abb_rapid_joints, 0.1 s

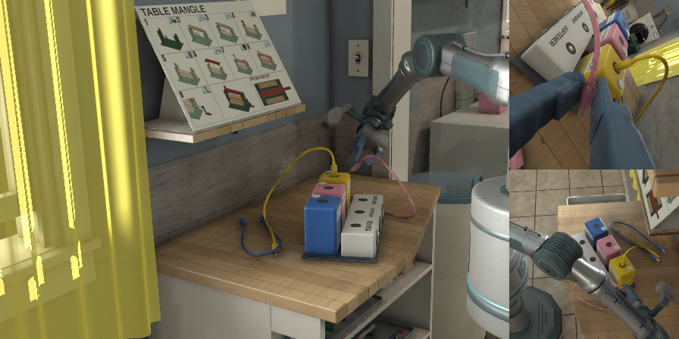R joints 38 74 51 40 107 -6, 570 -224 137, -16 89 -42, 70 40 59, 13. Torso joints 254. Base. Camera -259 1395 596, 57 -78 -25, -82 -58 -4
MoveAbsJ [37.5,74.4,51.5,39.7,107.4,-6.1], vmax, fine, tool0;
g_MoveTo 13.0;
Set_torso [253.8];
Set_base [0.0,0.0,0.0];

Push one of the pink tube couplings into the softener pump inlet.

MoveAbsJ [39.0,71.5,62.4,45.1,107.3,1.1], vmax, fine, tool0;
g_MoveTo 6.4;
Set_base [0.0,-0.1,0.0];
